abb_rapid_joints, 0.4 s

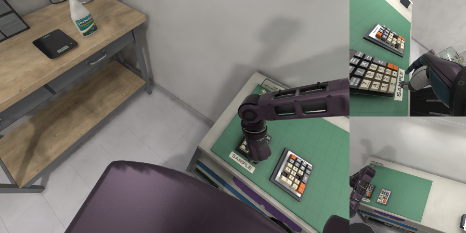R joints 103 22 -140 116 102 -76 -153, 333 -168 73, 0 0 -100, -58 -81 0, 12, tips 13 22 105, 13 57 106, 5 37 62, -9 33 55, -19 34 49. Torso joints 737. Base. Camera 109 25 588, 42 20 -89, 42 -91 0
MoveAbsJ [102.6,22.3,-139.9,116.4,102.3,-76.2,-153.1], vmax, fine, tool0;
g_MoveTo 12.4;
Set_thumb [12.6,21.9,104.7];
Set_index [12.5,56.9,105.6];
Set_middle [5.1,36.9,62.3];
Set_ring [-8.6,33.2,55.4];
Set_little [-18.6,33.7,49.1];
Set_torso [736.6];
Set_base [0.0,0.0,0.0];

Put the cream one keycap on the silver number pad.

MoveAbsJ [99.5,25.9,-136.2,99.8,115.8,-78.5,-151.1], vmax, fine, tool0;
g_MoveTo 12.7;
Set_thumb [12.7,21.1,104.8];
Set_index [12.3,57.2,105.5];
Set_middle [5.0,36.7,61.6];
Set_ring [-8.7,33.3,55.6];
Set_little [-17.6,33.7,48.6];
Set_base [0.0,0.1,0.0];
